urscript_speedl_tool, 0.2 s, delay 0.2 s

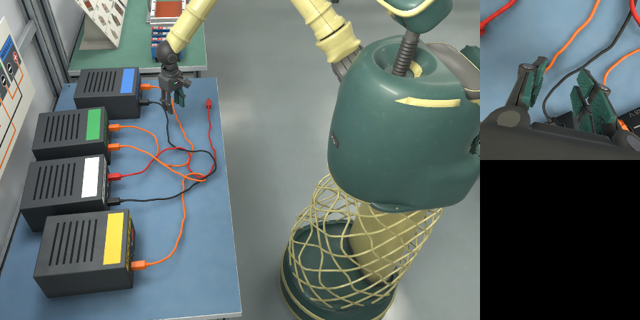R -240 1022 1281, -1 100 0, -68 -1 -74, 48. Camera 1978, 2 72 69, 100 -2 0

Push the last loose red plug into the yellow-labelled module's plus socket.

speedl(in_tool([-0.026, -0.181, -0.003, 0.01, 0.04, 0.70]), a=5)
rq_move(145)
